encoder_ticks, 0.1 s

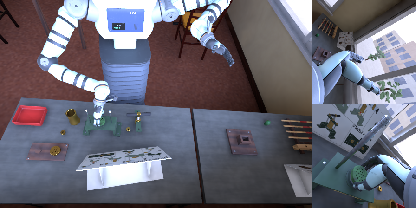R joints 40 42 -72 102 42 -97 131, 431 -182 119, 0 0 -100, 91 -42 0, 47, tips 13 10 105, 20 70 106, 5 69 105. L joints -12 118 15 138 37 -77 -116, 457 362 617, 94 -28 17, -33 -88 35, 81, tips 13 10 103, 18 -89 104, 3 -89 105. Torso joints 376. Base. Camera 954 -74 1094, -52 21 -83, 18 98 13
2502,2528,1226,3211,2525,949,3536,47,13,10,105,20,70,106,5,69,105,1910,3385,2223,3619,2471,1167,725,81,13,10,103,18,-89,104,3,-89,105,376,0,0,2048

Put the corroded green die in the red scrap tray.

2504,2530,1231,3219,2533,940,3536,32,14,27,102,20,64,105,5,59,103,1910,3384,2223,3620,2471,1167,724,81,13,10,103,18,-89,104,3,-89,105,376,0,0,2048
